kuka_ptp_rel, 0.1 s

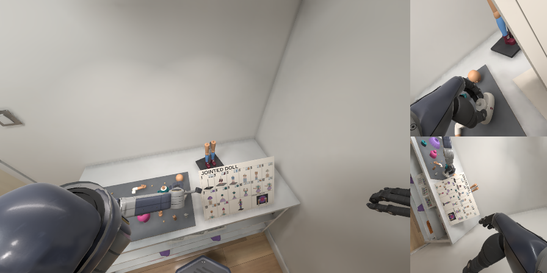R joints 91 65 -45 114 98 -101 -49, 359 -363 495, 30 -17 -94, 51 86 0, 96, tips 15 -12 123, 21 106 124, 4 106 125, -13 107 122, -28 104 102. L joints 80 45 -133 92 -6 -64 102, 392 284 69, 0 0 -100, -80 -60 0, 23, tips 15 -27 124, 23 -65 125, 6 -65 125, -10 -40 62, -22 -39 56. Torso joints 722. Base. Camera 110 30 849, 69 27 -68, 36 -93 0

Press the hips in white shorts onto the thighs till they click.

L: PTP_REL {A1 0.00, A2 0.05, A3 0.10, A4 0.22, A5 0.11, A6 -0.18, A7 -0.13}
L: GRIP(7.7)
L: SET_thumb({thumb_x 0.0, thumb_y -1.4, thumb_z -0.5})
L: SET_middle({middle_x 0.0, middle_y 1.0, middle_z -0.2})
